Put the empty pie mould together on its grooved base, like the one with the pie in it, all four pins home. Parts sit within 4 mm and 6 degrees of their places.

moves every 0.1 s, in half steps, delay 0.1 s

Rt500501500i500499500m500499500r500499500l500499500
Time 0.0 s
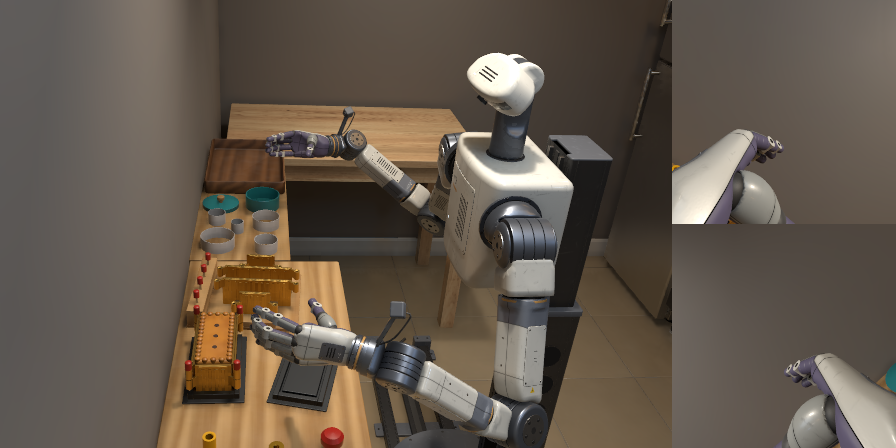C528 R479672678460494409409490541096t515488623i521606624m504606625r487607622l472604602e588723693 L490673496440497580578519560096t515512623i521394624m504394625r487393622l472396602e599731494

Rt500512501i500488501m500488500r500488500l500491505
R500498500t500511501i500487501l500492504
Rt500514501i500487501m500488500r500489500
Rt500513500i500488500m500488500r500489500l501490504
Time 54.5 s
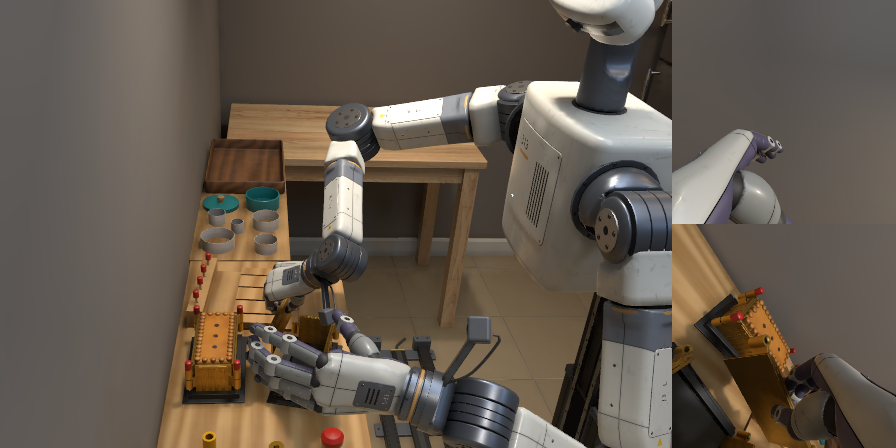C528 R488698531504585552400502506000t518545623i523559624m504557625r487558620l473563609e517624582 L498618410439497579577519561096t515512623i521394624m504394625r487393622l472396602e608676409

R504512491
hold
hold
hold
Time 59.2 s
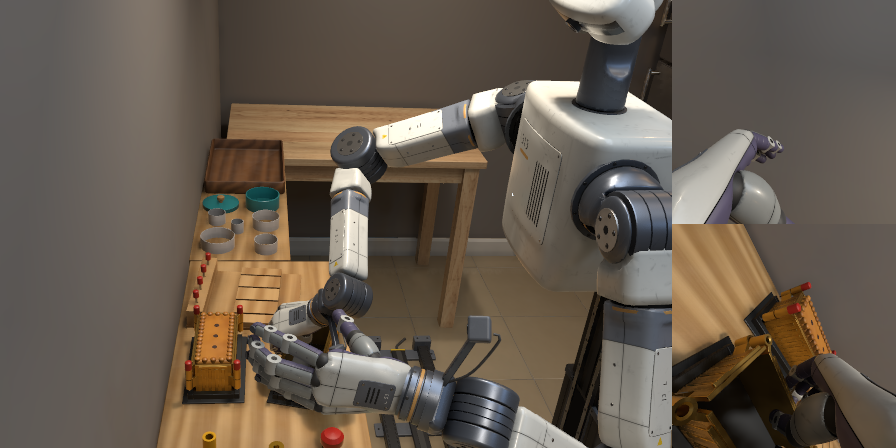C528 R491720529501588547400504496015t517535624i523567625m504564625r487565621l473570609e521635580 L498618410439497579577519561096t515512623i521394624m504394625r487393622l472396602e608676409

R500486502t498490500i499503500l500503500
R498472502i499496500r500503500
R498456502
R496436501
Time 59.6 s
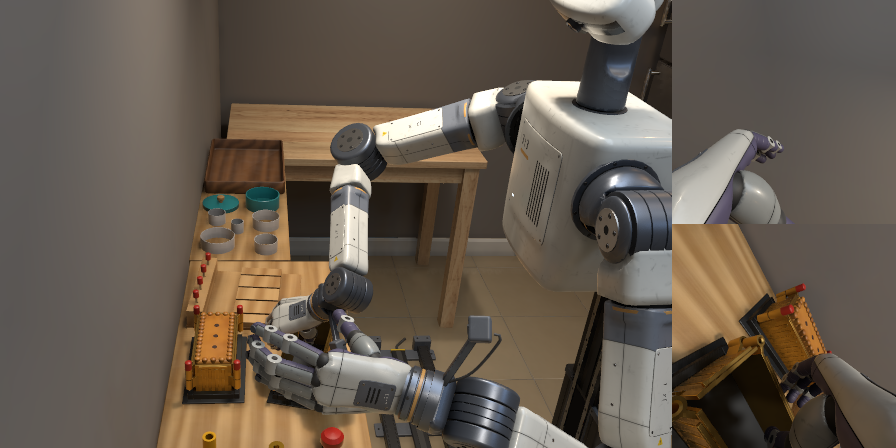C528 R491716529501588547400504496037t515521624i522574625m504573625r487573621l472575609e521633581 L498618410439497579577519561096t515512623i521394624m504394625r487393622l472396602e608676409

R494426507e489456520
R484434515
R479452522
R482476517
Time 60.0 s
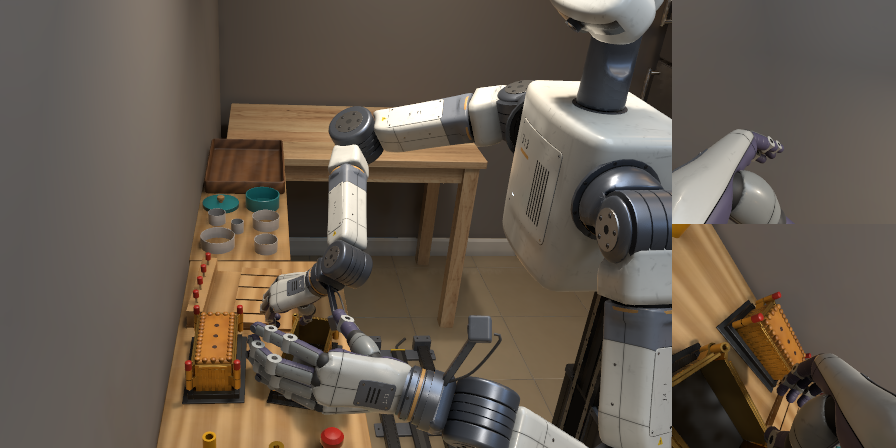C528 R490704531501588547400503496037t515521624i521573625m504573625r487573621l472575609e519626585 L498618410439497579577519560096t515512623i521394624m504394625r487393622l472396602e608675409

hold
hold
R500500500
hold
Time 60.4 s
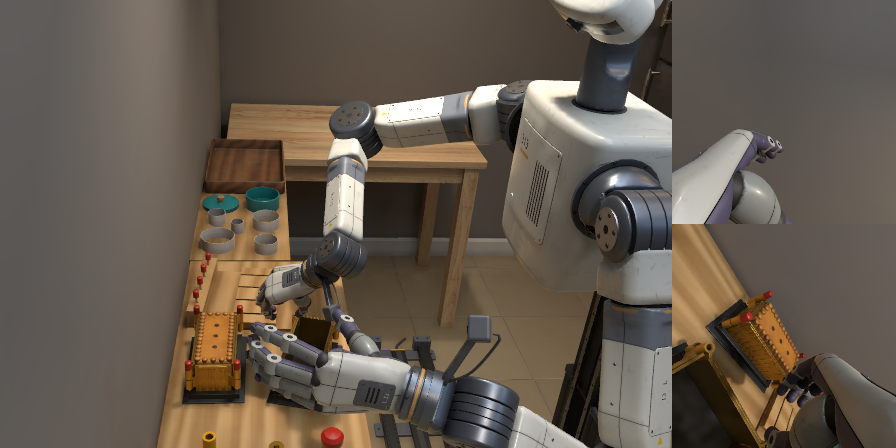C528 R487701533501588547400504496037t515521624i521573625m504573625r487573621l472575609e519624588 L498618410439497579577519561096t515512623i521394624m504394625r487393622l472396602e608675409

hold
hold
Rt500499501i500502501
Rt500492502i499510502m500492496r500495498l500499500
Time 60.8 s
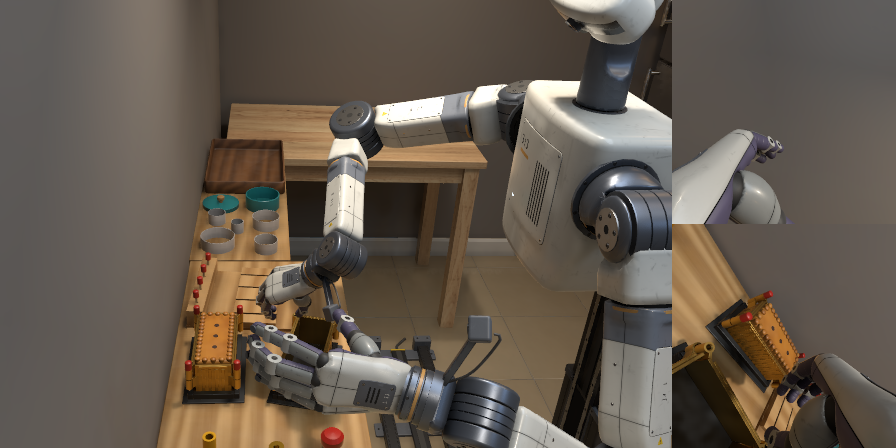C528 R487701533501588547400504496037t515521624i521573625m504573625r487573621l472575609e519624588 L498618410439497579577519561096t515512623i521394624m504394625r487393622l472396602e608675409

Rt500481501i497521501m501478479r501481487l503485496
Rt500473499i495527498m502472459r502470468l506468480
Rt500475497i495522496m502480459r502474454l506467462
Rm501493475r502486463l503480458
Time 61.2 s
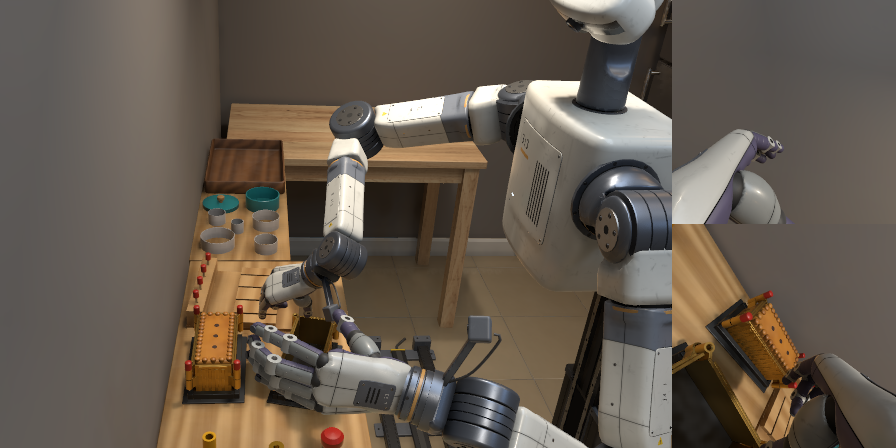C528 R487701533501588547400504496058t515499625i518598626m505546594r489547599l477550598e519624588 L498618410439497579577519561096t515512623i521394624m504394625r487393622l472396602e608675409

Rm500500488
Rm500500495l500500489
Rm500500496r500501495l501500495
Rl500501497
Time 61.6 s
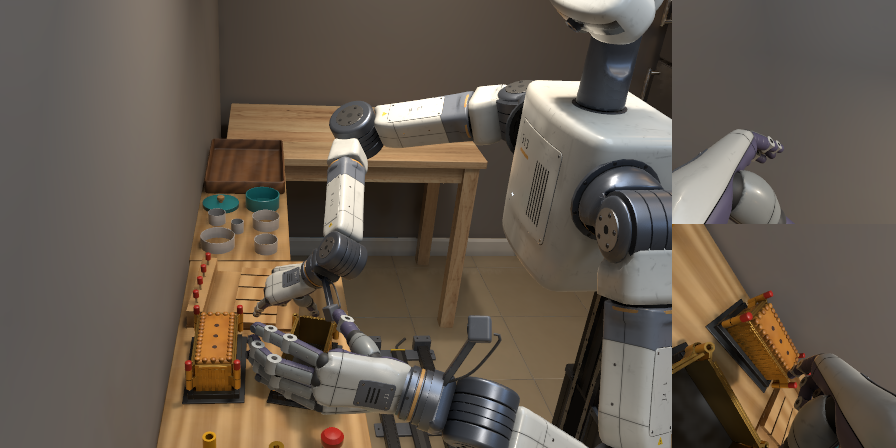C528 R487701533501588547400504496071t515488623i515605623m506544576r490539570l479539563e519624588 L498618410439497579577519561096t515512623i521394624m504394625r487393622l472396602e608675409

Rr500500498l500500498
Rr500500499l500500499
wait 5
R500500502t500502501i500498501
R492496508494504499500t500517501i499481502
R484490517488510499500
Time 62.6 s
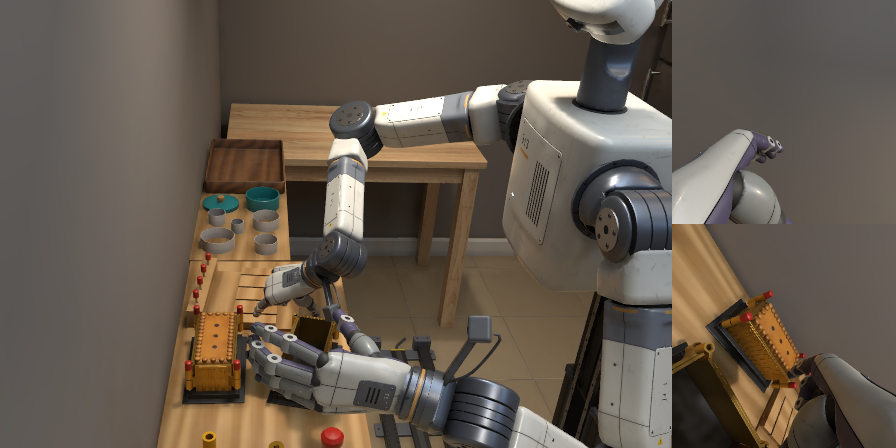C528 R487701533501588547400504496071t515488623i515605623m506543574r490540566l479539560e519624588 L498618410439497579577519561096t515512623i521394624m504394625r487393622l472396602e608675409

R471488530479518502500i500485501
R465492539475522503500t500511500i500489500
R460496544471526504500t500515500i500488500
R460496544471526504500t500514500i500489500
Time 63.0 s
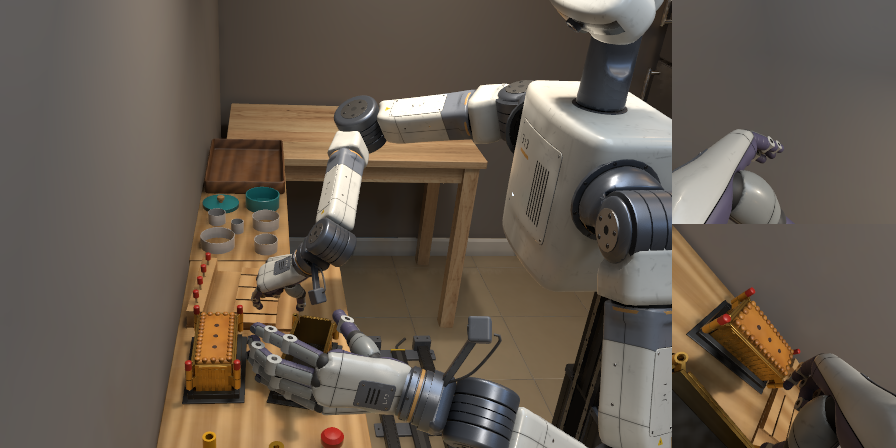C528 R483700537505593536400503505043t515506624i515585626m506543574r490540566l479539560e522622595 L498618410439497579577519561096t515512623i521394624m504394625r487393622l472396602e608675409

R460496544470526506500t500505500i500497500e527492547
R460498542472524508500t501512498i502488498m500500498r500500498l500501498e527490545
R462500543472524508500t500501500i500497500m500500501r500500499l500501500
R462500545472526508500t500499500i500499500m500500501
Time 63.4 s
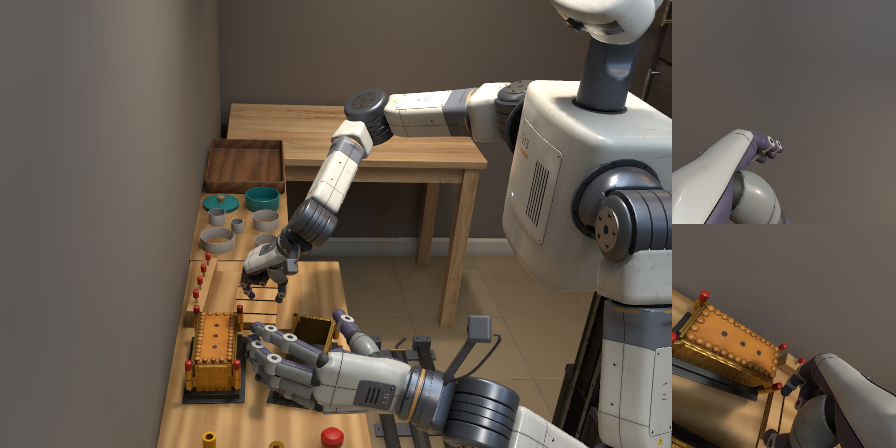C528 R476699544507598518402503520027t515518624i515576626m506543574r490540566l479539560e527621604 L498618410439497579577519560096t515512623i521394624m504394625r487393622l472396602e608675409

R462500545471526510500t500507499i500492499m500500499r500500499l501500500
R462502543473526512500t500500501i500501500m500501500r500500501l500499501
R464504543472524514500
R464504541474524515500t500496501m500500501
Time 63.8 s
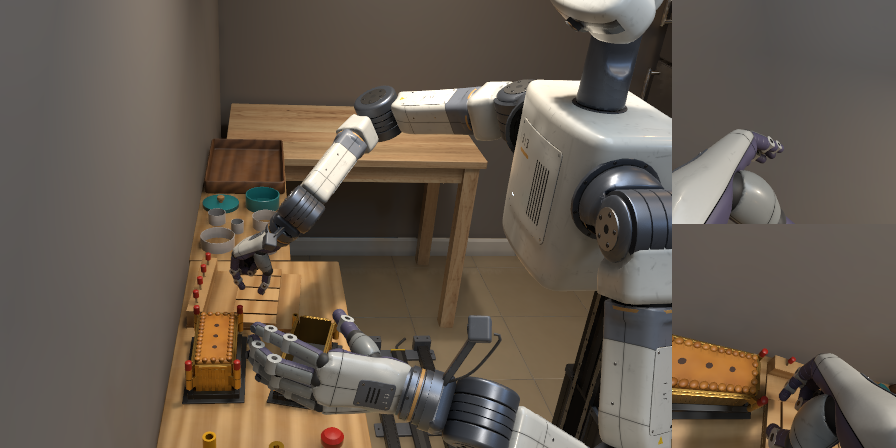C528 R467700553501600496408502538015t515525624i516567625m506543573r490540565l479539559e533622611 L498618410439497579577519560096t515512623i521394624m504394625r487393622l472396602e608675409

R464504543474526515500
R464502541476526517500
R464504543476526517500e519506516
R465506539476524517500e517506514
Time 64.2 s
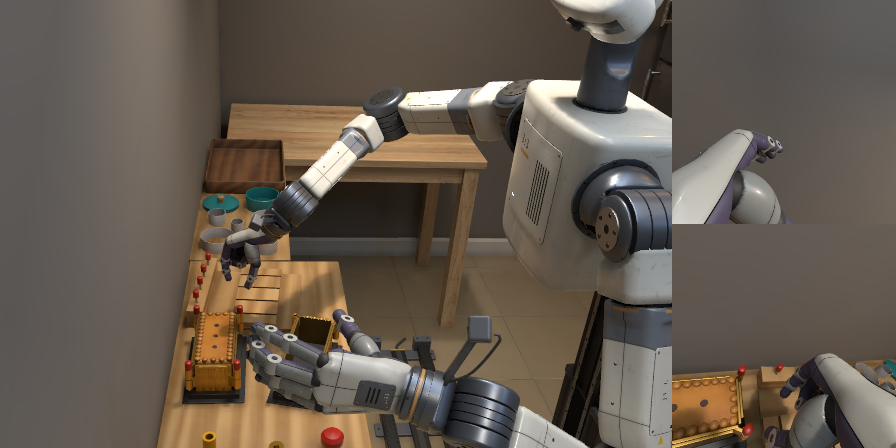C528 R460700561488597479415501553022t515521625i516572625m506543574r490540566l478539560e538623616 L498618410439497579577519561096t515512623i521394624m504394625r487393622l472396602e608675409

R464508541477526520500e516512510
R465508539479526520500
R467510540479526522500
R467510538479524522500
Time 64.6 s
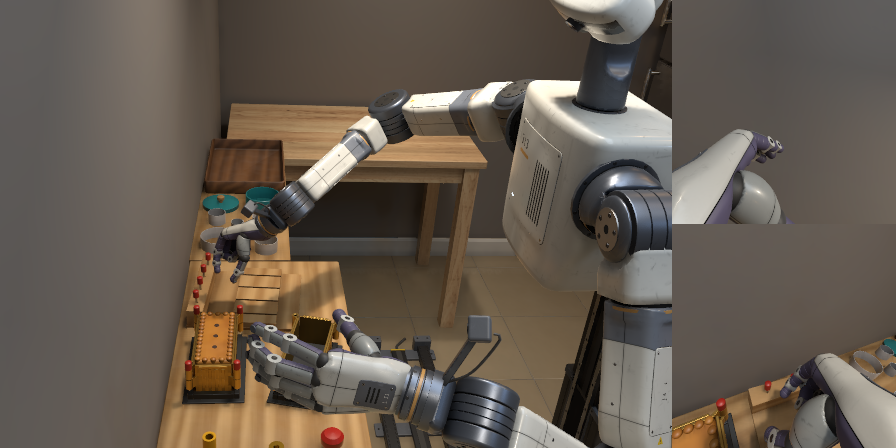C528 R452701568472590468426501567022t515521625i516573625m506543574r490540566l478539560e541626618 L498618410439497579577519560096t515512623i521394624m504394625r487393622l472396602e608675409

R470512534483522521500
R473512529486520517500
R479520520489516512500
R487524513494510509500
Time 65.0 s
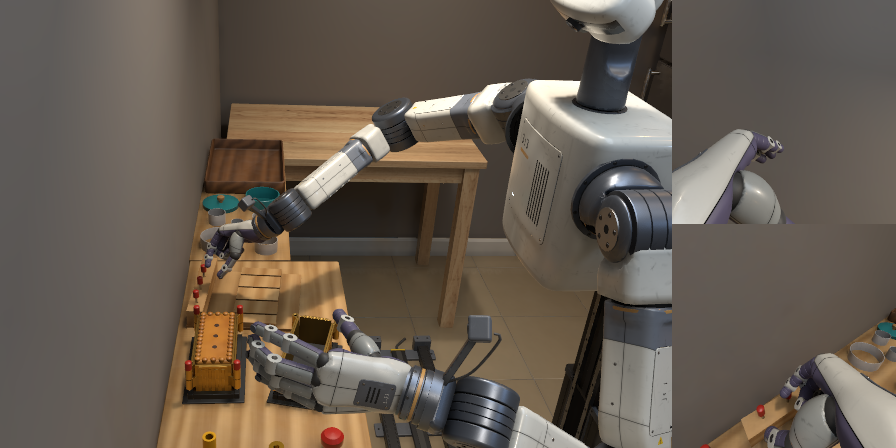C528 R445703575455581463437500577022t515521625i516573625m506543574r490540566l478539560e544630617 L498618410439497579577519560096t515512623i521394624m504394625r487393622l472396602e608675409

R494518507497506505500
hold
R500500500
R500500500
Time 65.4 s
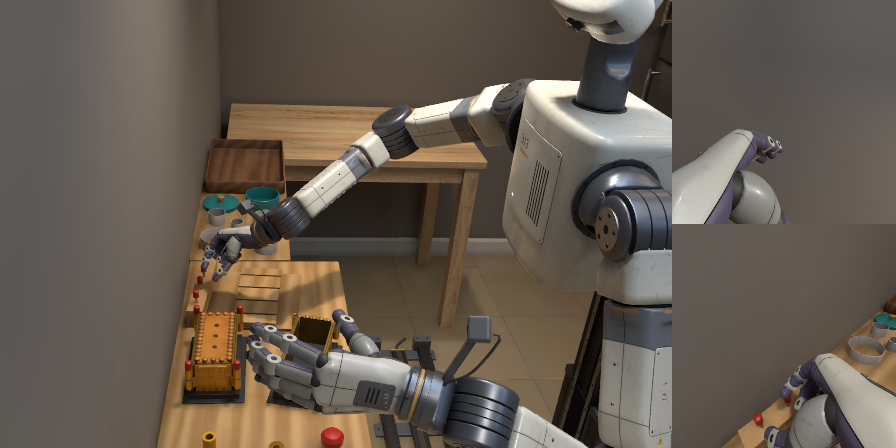C528 R443706577450578462441501581022t515521625i516573625m506543574r490540566l478539560e544633616 L498618410439497579577519561096t515512623i521394624m504394625r487393622l472396602e608675409

hold
R493510494t500507500i499496500
R483526486
R472542479i500496500e474526460
R468548477t500505500i500495500e471526453
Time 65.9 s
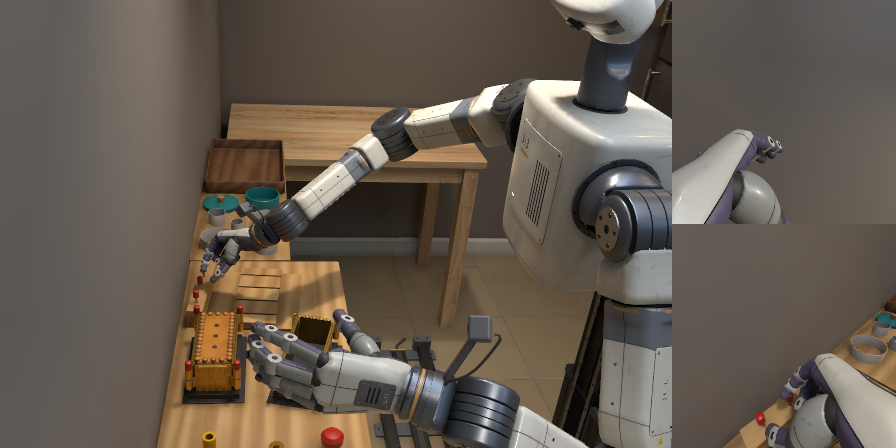C528 R442708576450578462441501580016t515526625i515570625m506543574r490540566l478539560e543635614 L498618410439497579577519561096t515512623i521394624m504394625r487393622l472396602e608675409

R472540479t500505500i500495500e474522458
R483528486i500495500
R491516494t500505500i500495500
Rt500505500i501495500
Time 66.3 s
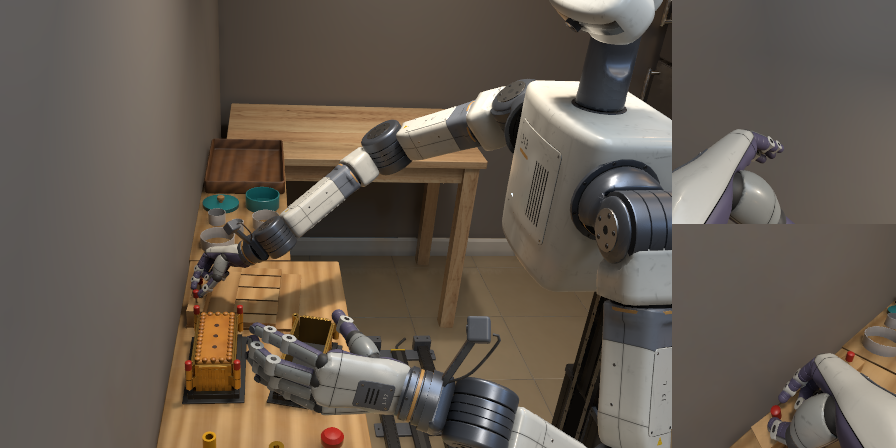C528 R436716572450578462441501580008t515531625i515565625m506543574r490540566l478539560e538639606 L498618410439497579577519561096t515512623i521394624m504394625r487393622l472396602e608676409

Rt500505500i501495500
Rt500505500i501495500
Rt500504499i500495499
Rt501515494i502485494m500500498r500500498l501501498
